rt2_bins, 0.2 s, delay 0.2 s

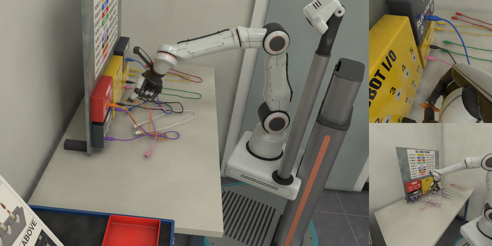R 632 245 69, 35 50 -79, 31 -86 -40, 0, tips 25 51 155, 26 78 157, 10 65 88, -14 61 79, -31 59 72. Base. Camera -102 1474 918, 30 -78 -55, -90 -42 11

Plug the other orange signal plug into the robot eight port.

0 132 129 128 129 127 132 255 128 128 128 128 128 128 128 128 128 128 128 128 128 128 128 128 128 128
